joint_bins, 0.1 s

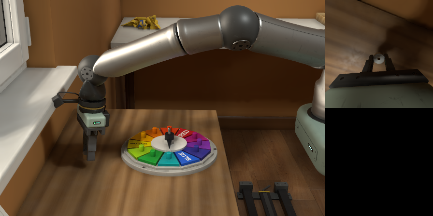R joints -33 68 -48 64 53 62 -40, 718 129 43, 10 4 -99, 40 -91 0, 31. Torso joints 495. Base. Camera 500 1226 603, 2 -93 -37, -100 -3 0

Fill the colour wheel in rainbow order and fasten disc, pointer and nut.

125 114 131 151 125 121 95 48 128 128 128 128
